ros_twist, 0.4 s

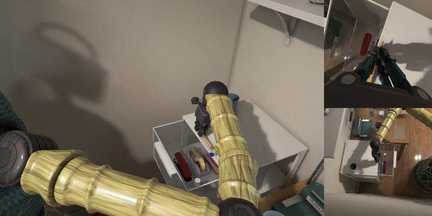R 601 -550 919, 18 19 -97, 75 -66 1, 8. Camera -159 -700 1605, 73 32 -60, 40 -92 0

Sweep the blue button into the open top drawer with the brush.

twist: {linear: {x: -0.054, y: 0.037, z: 0.035}, angular: {x: 0.02, y: 0.00, z: 0.00}}
gripper: {position: 0.000}
